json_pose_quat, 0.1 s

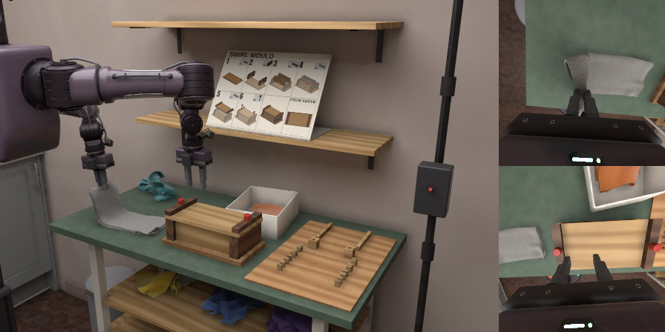R 491 -290 1067, 7 0 -100, 0 -100 0, 43. L 476 119 993, 2 -12 -99, 9 -99 12, 9. Base. Camera -702 -1145 1588, 84 46 -30, 48 -88 0
{"right": {"position": [0.491, -0.290, 1.067], "rotation": [0.000, 0.999, 0.002, 0.034], "gripper": 0.043}, "left": {"position": [0.476, 0.119, 0.993], "rotation": [0.061, 0.997, 0.047, 0.006], "gripper": 0.009}, "base": [0.000, 0.000, 0.000]}

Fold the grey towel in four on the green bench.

{"left": {"position": [0.478, 0.096, 1.007], "rotation": [0.048, 0.998, 0.047, 0.004], "gripper": 0.005}}
